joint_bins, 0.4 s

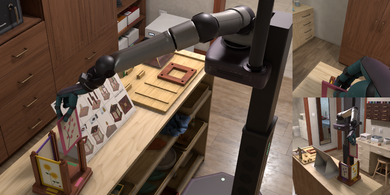R joints -84 72 -52 52 41 28 54, 440 695 1229, -3 47 -88, 99 12 3, 0, tips 16 40 125, 24 55 125, 7 54 125, -10 43 56, -22 41 51. Torso joints 978. Base. Camera -349 1528 2148, 39 -70 -60, -87 -49 0

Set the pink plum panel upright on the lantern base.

128 129 128 127 128 128 129 0 127 123 130 129 130 129 128 129 129 128 128 128 128 128 128 128 128 128 128
